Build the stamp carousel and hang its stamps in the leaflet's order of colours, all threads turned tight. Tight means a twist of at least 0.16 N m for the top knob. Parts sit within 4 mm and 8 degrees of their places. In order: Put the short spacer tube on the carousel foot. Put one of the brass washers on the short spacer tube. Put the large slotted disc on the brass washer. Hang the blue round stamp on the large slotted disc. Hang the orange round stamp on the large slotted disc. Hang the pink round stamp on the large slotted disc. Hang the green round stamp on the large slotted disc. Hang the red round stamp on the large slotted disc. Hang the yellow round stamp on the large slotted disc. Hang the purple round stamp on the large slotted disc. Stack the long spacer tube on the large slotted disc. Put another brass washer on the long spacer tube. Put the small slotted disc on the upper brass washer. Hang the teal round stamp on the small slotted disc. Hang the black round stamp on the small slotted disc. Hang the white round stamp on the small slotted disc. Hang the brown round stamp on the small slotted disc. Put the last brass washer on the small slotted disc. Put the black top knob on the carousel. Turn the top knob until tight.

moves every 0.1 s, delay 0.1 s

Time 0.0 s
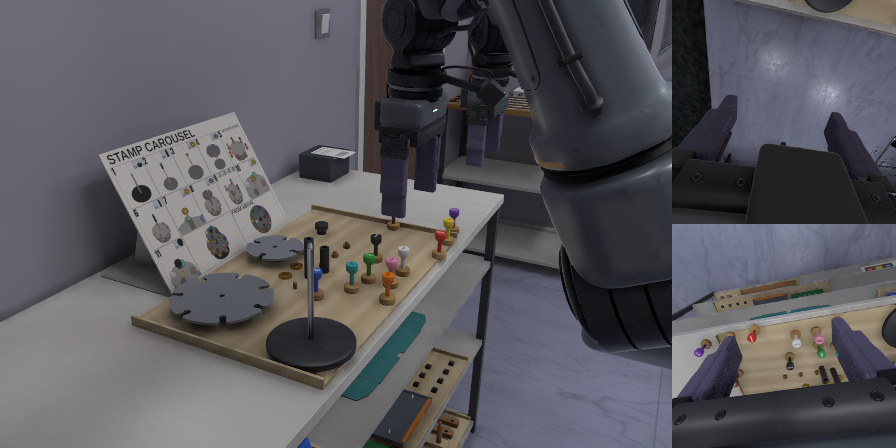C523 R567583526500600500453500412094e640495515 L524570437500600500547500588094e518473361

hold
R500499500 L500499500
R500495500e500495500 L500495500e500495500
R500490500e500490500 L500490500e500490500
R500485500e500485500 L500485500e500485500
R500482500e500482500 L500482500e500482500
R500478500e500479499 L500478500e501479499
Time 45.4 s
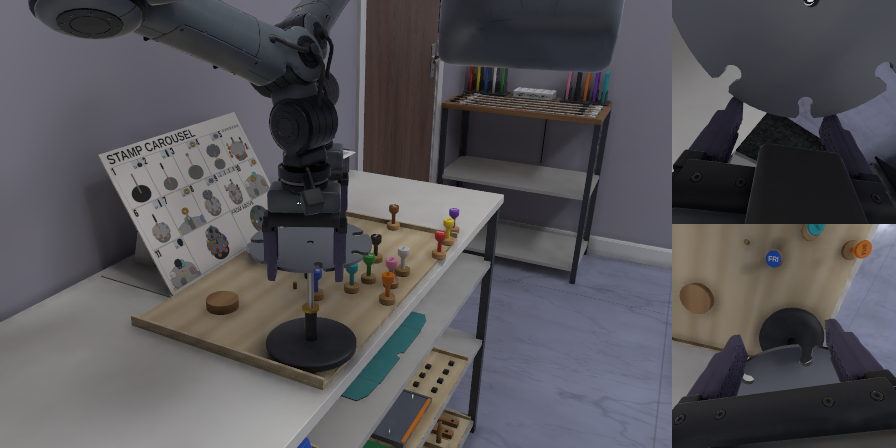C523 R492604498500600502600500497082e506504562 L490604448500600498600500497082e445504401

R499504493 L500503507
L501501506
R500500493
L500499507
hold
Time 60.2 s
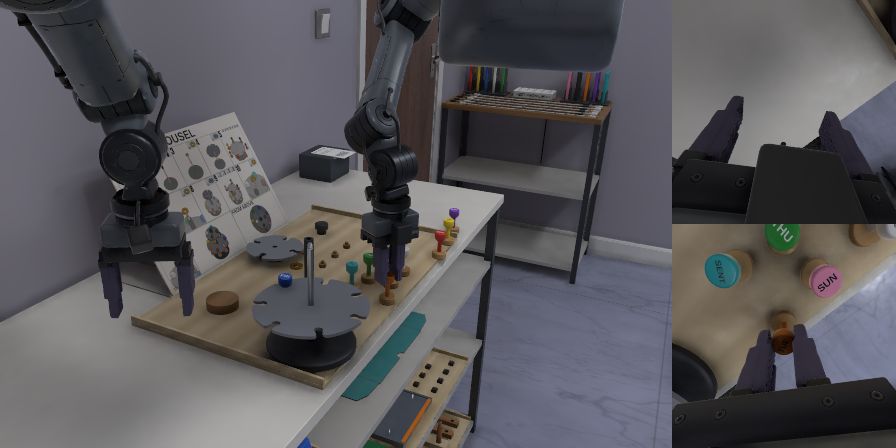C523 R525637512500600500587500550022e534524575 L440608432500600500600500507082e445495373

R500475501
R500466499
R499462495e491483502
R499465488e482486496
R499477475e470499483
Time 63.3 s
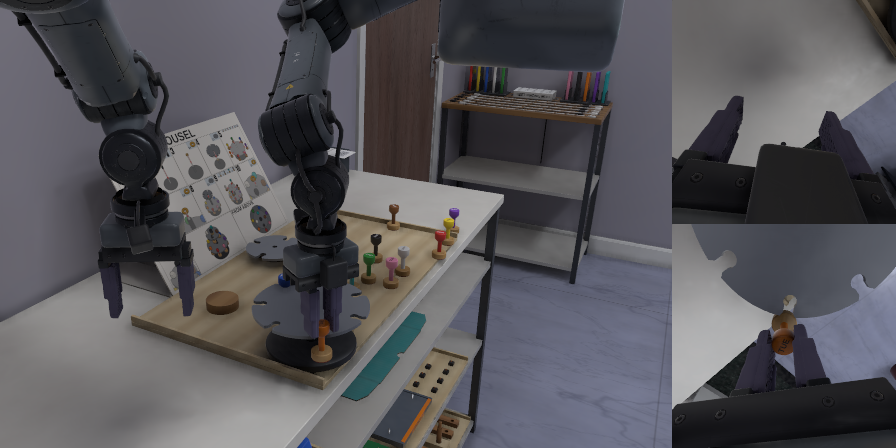C523 R496623447500600500587500550022e492522514 L440608432500600500600500507082e445495373

R498501514
R498501513
R498502510
R499504506
R500506502
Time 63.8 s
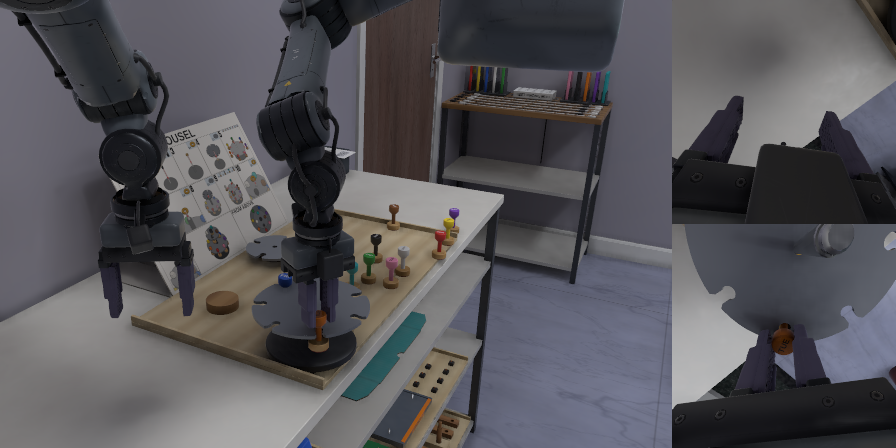C523 R494624454500600500587500550022e493522520 L440608433500600500600500507082e445495373

R500507501
hold
hold
hold
R500500500500500500519
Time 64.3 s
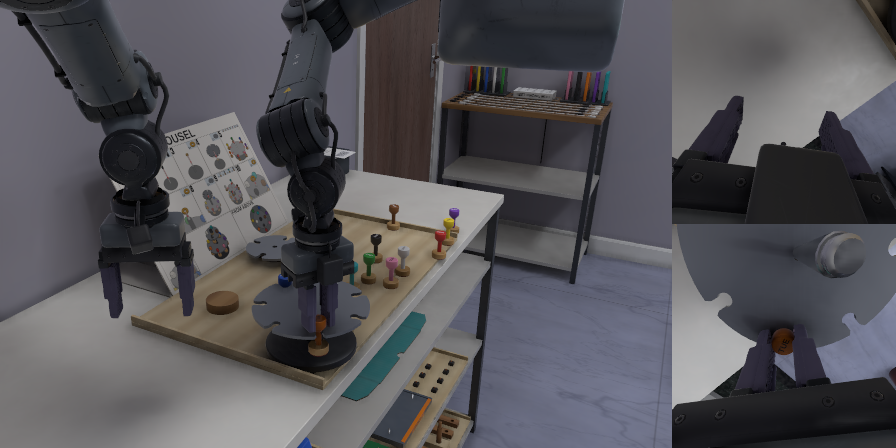C523 R494626454500600500586500550022e493523520 L440608432500600500600500507082e445495373

hold
hold
hold
hold
hold
R500497500
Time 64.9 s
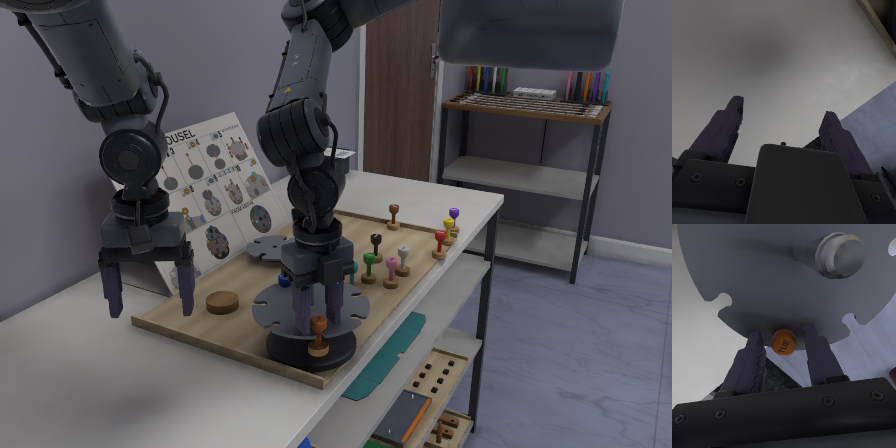C523 R494626454500600500586500550041e493523520 L440608432500600500600500507082e445495373

R500491500
R500486501
R501483503
R506485508
R513489516
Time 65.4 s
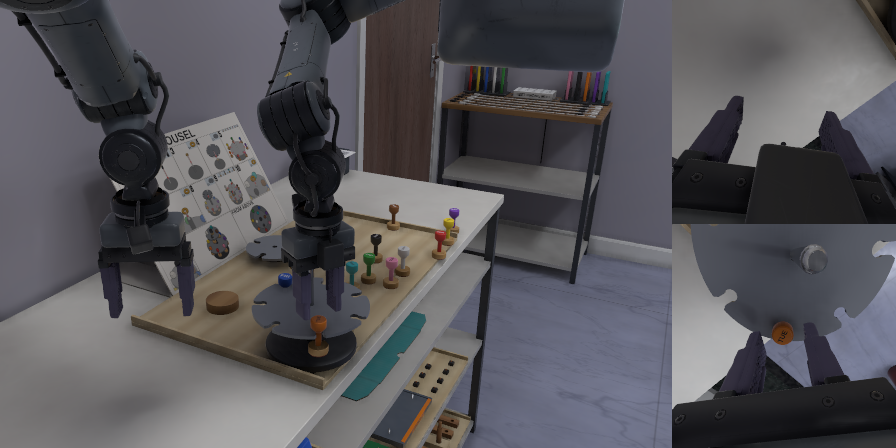C523 R495620455500600500587500550041e492520521 L440608432500600500600500507082e445495373

R524493521
R535497523
R536500529e508500526
R529501540e512495536
R519500548
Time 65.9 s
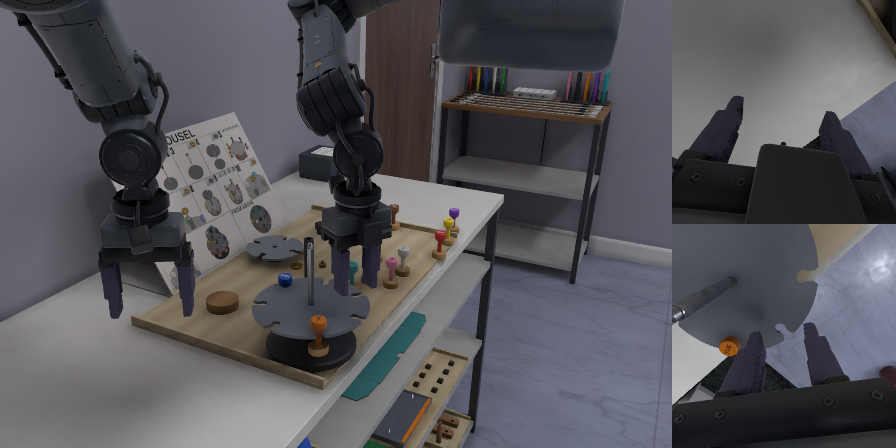C523 R510617469500600500586500550041e495519533 L440609432500600500600500507082e445496373

R514500551
R513500551
R513500551
R512500550e540489551
R512501550e552494551
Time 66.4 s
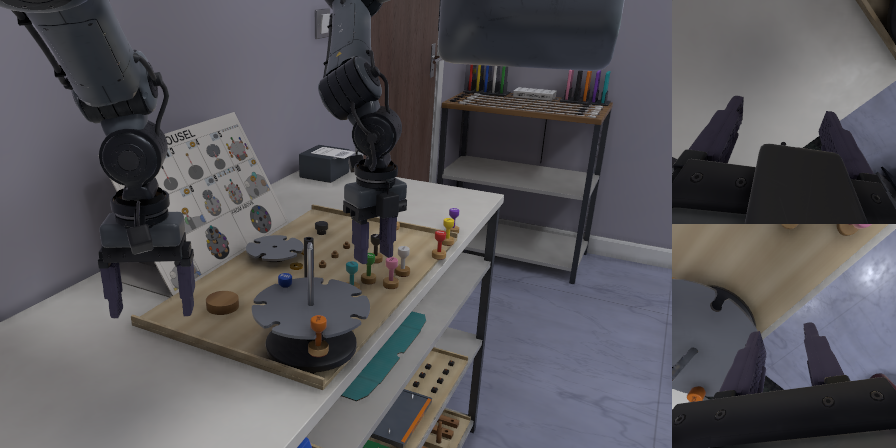C523 R518617497500600500586500550041e508513560 L440608432500600500600500507082e445495373

R514505550e564499548
R517510549e566498540
R517515544e563500530
R515519537e552501520
R512519526e531500510
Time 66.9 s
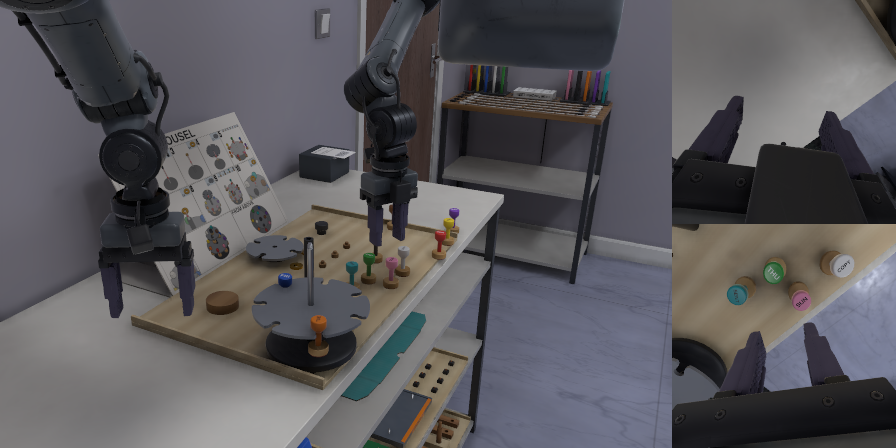C523 R526622523500600500587500550041e541512583 L440609433500600500600500507082e445495373

R506516513e513502503
R501511504
R500505500
hold
R500500500
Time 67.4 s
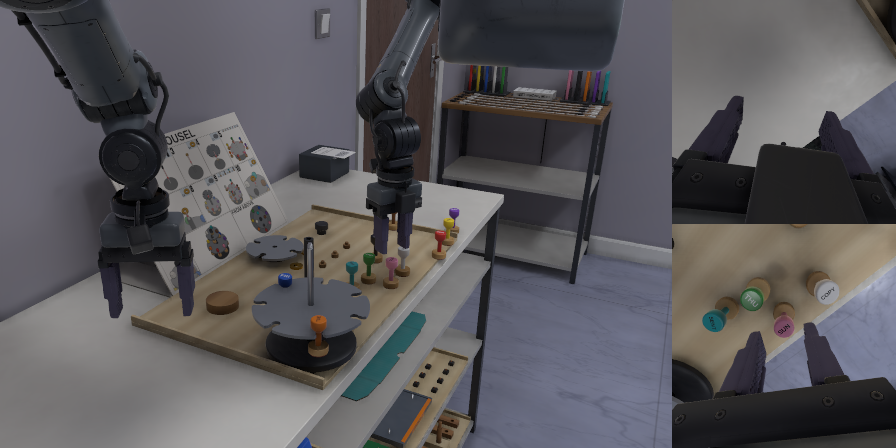C523 R528629528500600500586500550041e549513586 L440608432500600500600500507082e445495373

hold
R500502500
R500506500
R500511500
R500516499
R500517499e501512496
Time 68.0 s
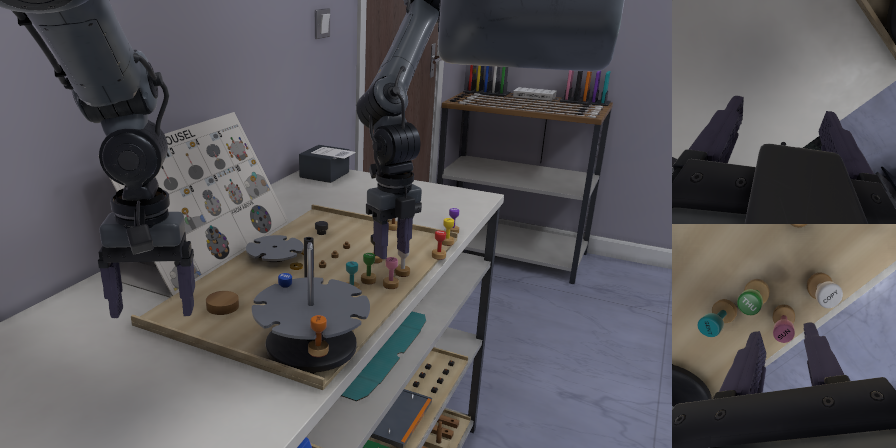C523 R528633528500600500586500550041e548516585 L440608433500600500600500507082e445495373

R499514500e506511498
R500508501e506507499
R500503501
hold
hold
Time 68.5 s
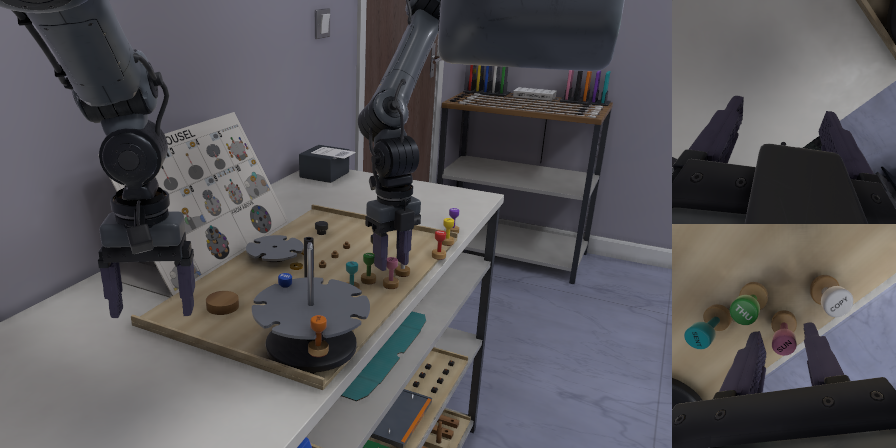C523 R528637528500600500586500550041e550519584 L440608432500600500600500507082e445495373

hold
R500500500500500500460
hold
hold
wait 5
R500494500
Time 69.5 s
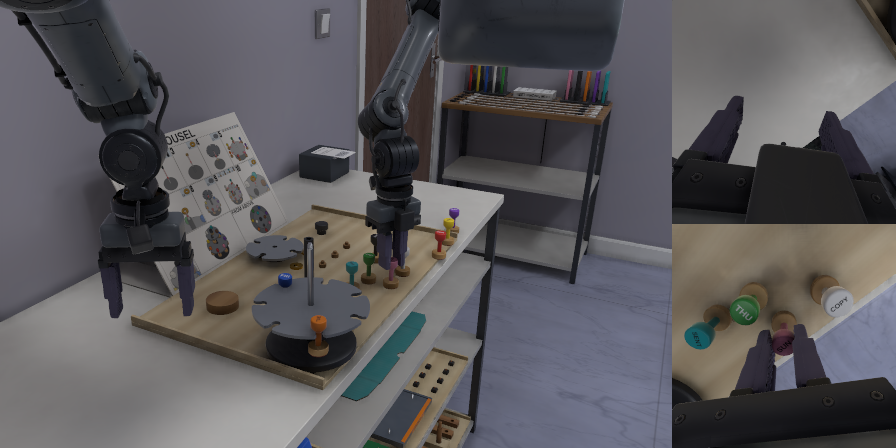C523 R528637528500600500586500550022e550519584 L440608432500600500600500507082e445495373

R500487500
R500477500
R500469497
R497468488
R494471477
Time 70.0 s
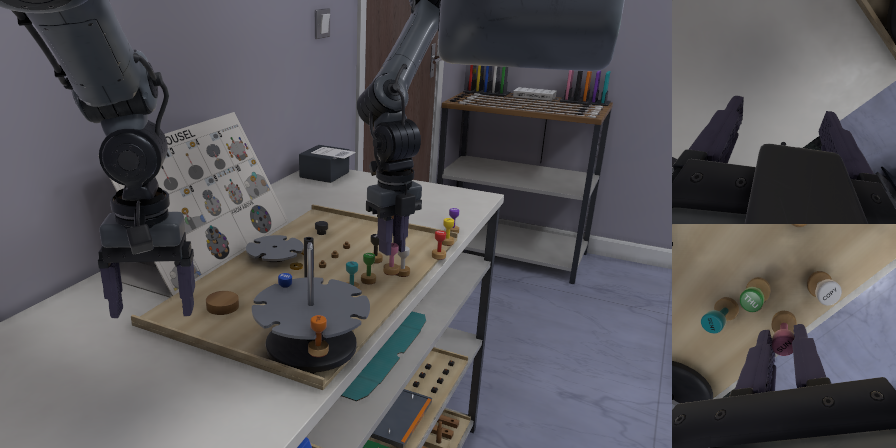C523 R528628527500600500587500550022e552515586 L440608432500600500600500507082e445495373

R492473467e464502489
R491474461500500500500e453504482
R490481456
R489491453
R488503452
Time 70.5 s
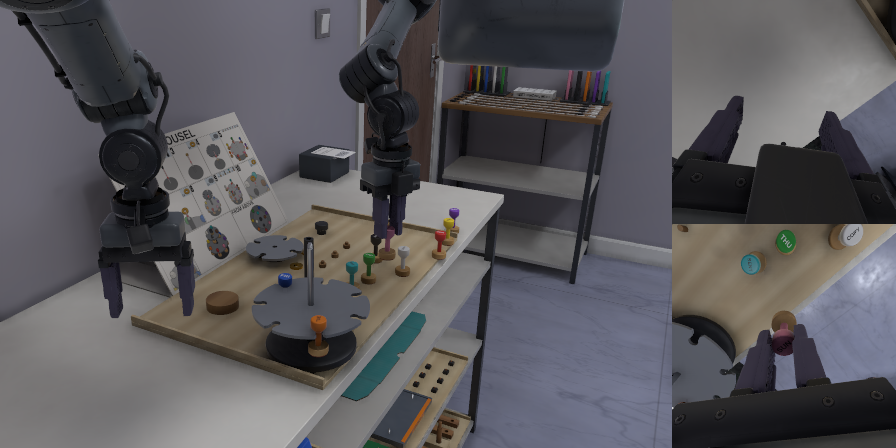C523 R523613507500600500586501550022e527518574 L440608433500600500600500507082e445495373

R489513454
R491518460
R493519468e481517469
R496516482
R498513494
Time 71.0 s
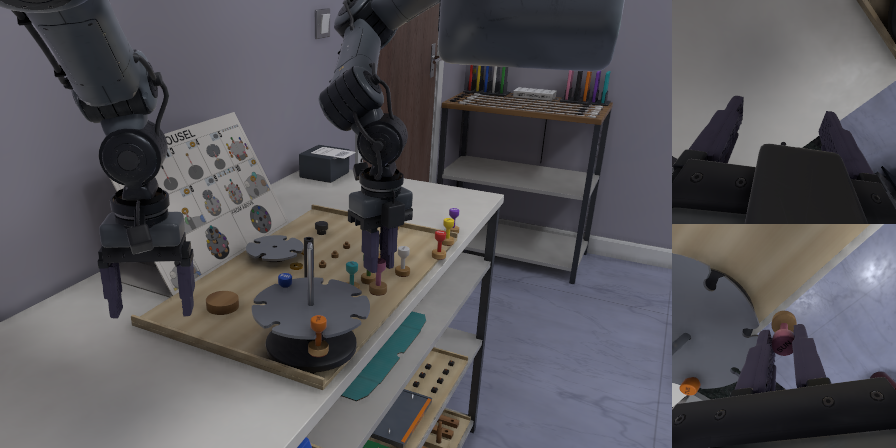C523 R518621485500600500586500550022e513529555 L440608432500600500600500507082e445495373

R500508500
hold
hold
hold
R495499498
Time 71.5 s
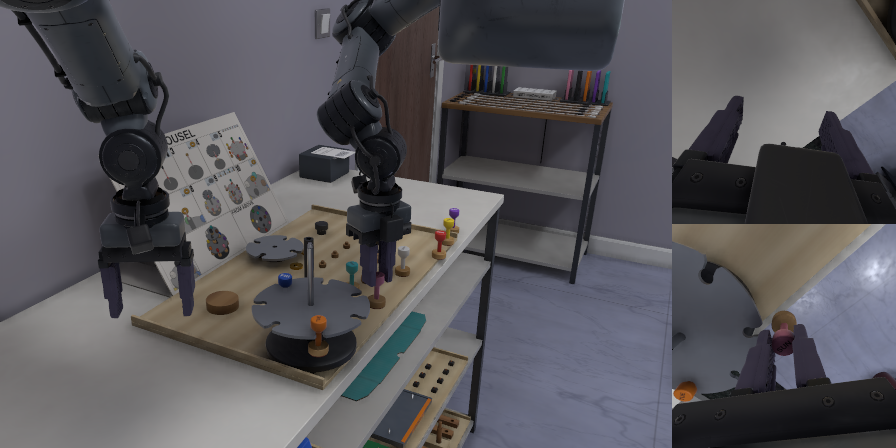C523 R518624485500600500586500550022e514530555 L440608432500600500600500507082e445495373

R490499496
R487500495
R487500495
R487500495
R488500494
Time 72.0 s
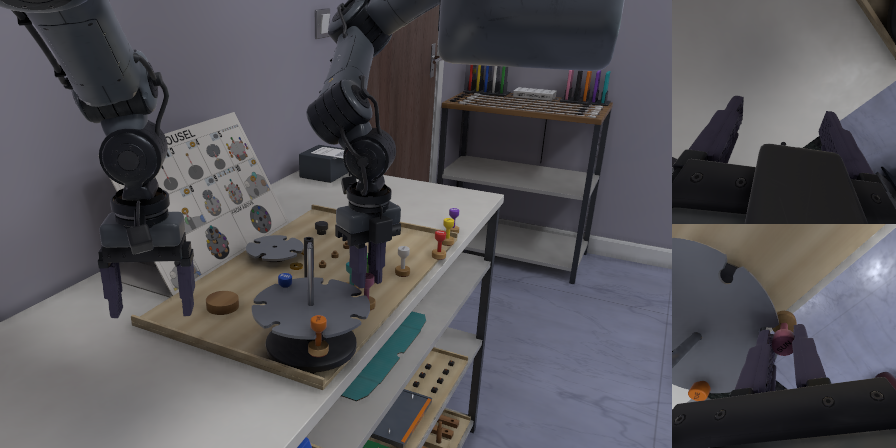C523 R513623483500600500587500550022e511529553 L440608432500600500600500507082e445495373

R491503496
R494505497
R497506499
R499506500
hold
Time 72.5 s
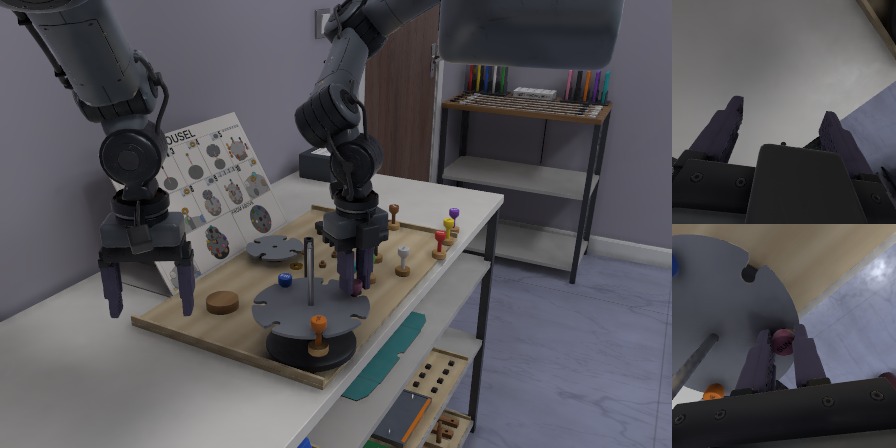C523 R509625481500600500586500550022e510530551 L440608432500600500600500507082e445495373

R500501500
hold
R500500500
R500500500500500500519
hold
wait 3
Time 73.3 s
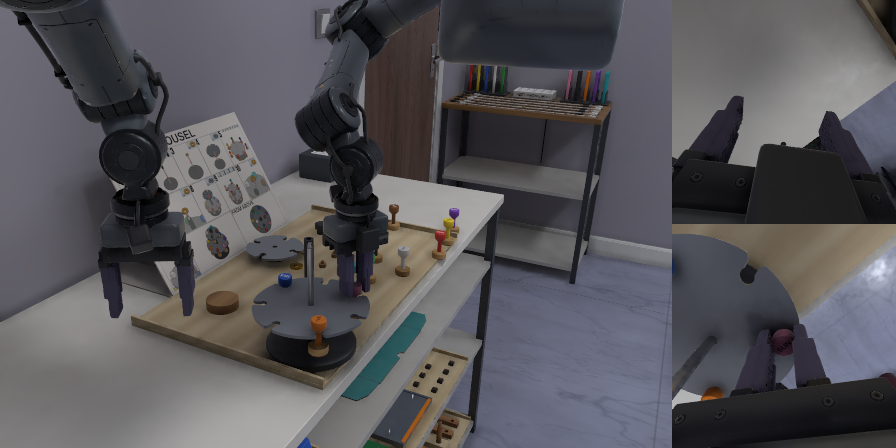C523 R509626481500600500586500550026e510531551 L440608432500600500600500507082e445495373

hold
R500499500
R500494500
R500488501
R500484503
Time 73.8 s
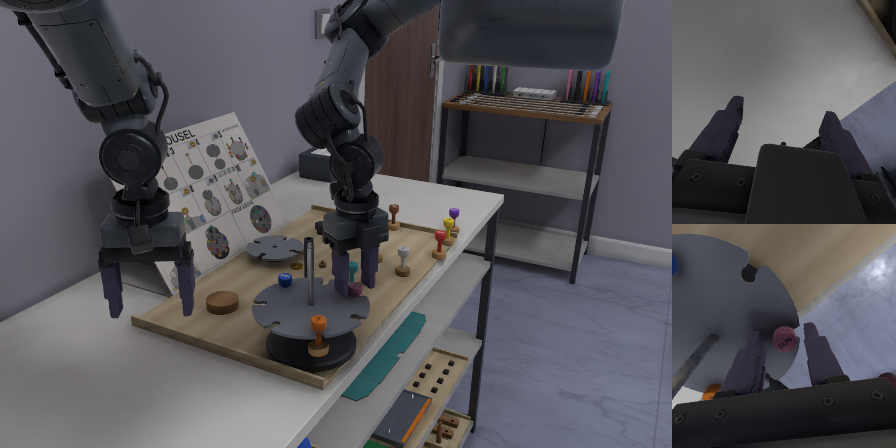C523 R509624481500600500587500550041e510530551 L440608432500600500600500507082e445495373

R502484506500499500500e492483505
R504487518500498500500e495476514
R505490531500497500500e508478526
R508495542500496500500e525484538
R509499549500495499500e539488544
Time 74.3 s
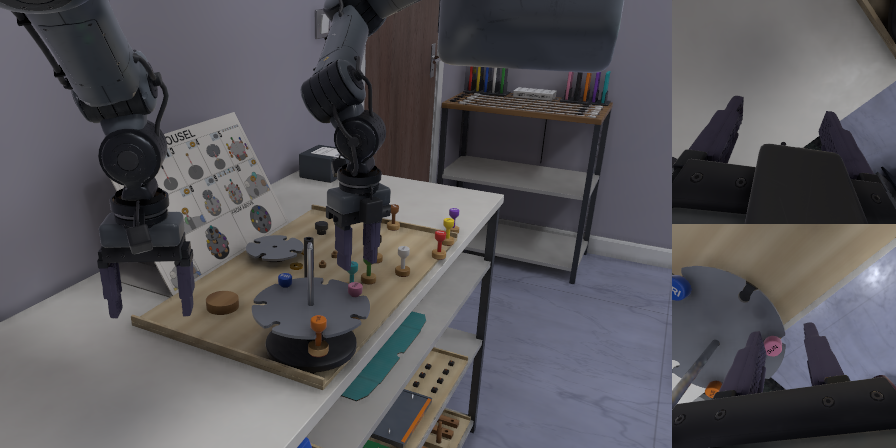C523 R510617491499600500585501553041e510521558 L440608432500600500600500507082e445496373

R510501552500495499500
R509502553500495500500
R509506552500495500500
R509512550500495500500
R507517544500495500500
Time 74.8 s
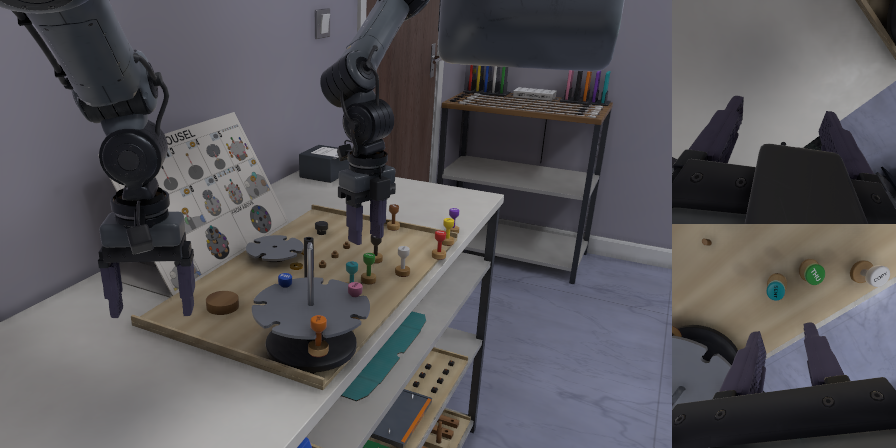C523 R515619520500600500579500561041e534513580 L440608433500600500600500507082e445495373

R506519536500496501500e527494511
R504518522
R501514509
R500508501500500500500
R500503500
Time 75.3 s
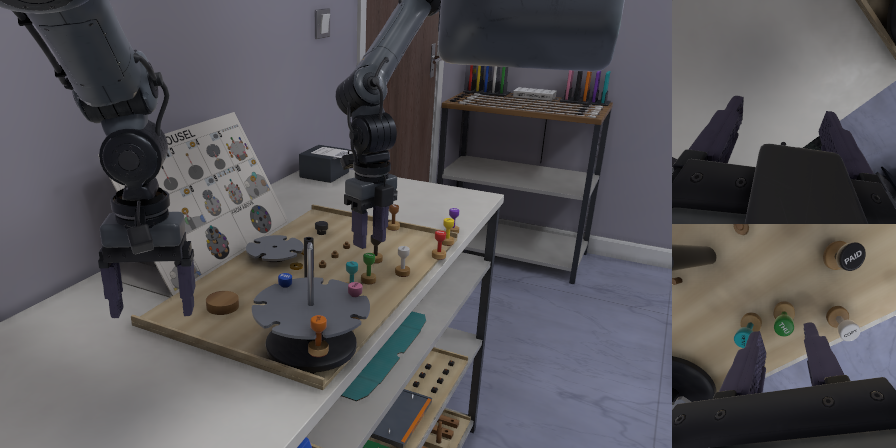C523 R517628533500600500576501565041e546511585 L440608432500600500600500507082e445495373

hold
hold
R500504499
R499509499
R499514500
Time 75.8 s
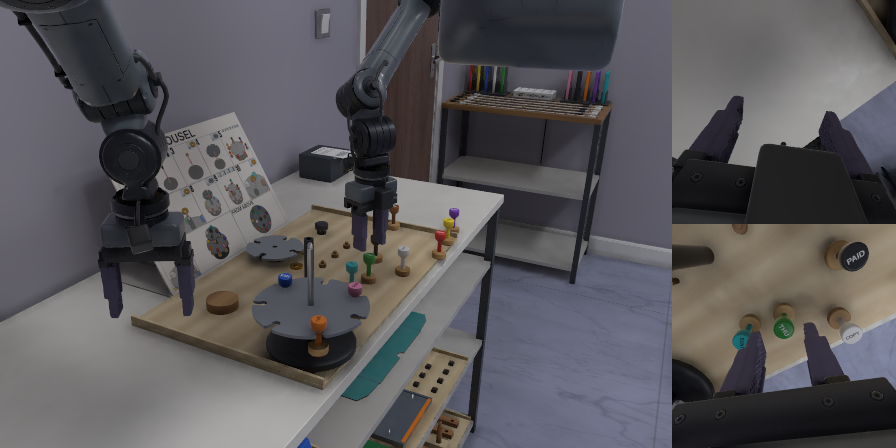C523 R517631533500600500576500565041e545513585 L440608432500600500600500507082e445495373

R500517500
R501515500
R500511500
R500506500
hold
